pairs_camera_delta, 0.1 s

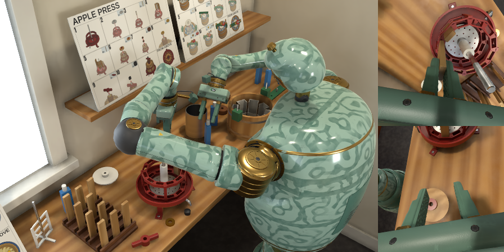R 68 -29 1514, -27 96 -4, -91 -25 32, 41. L -73 19 1355, -2 81 59, -16 58 -80, 9. Base. Camera 1057, 1 -81 -59

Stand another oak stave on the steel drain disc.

R: position x=+0 y=+0 z=+0 | L: position x=+0 y=+9 z=+7 grip=-9 | base forward=+0 left=+0 turn_left=+0.0
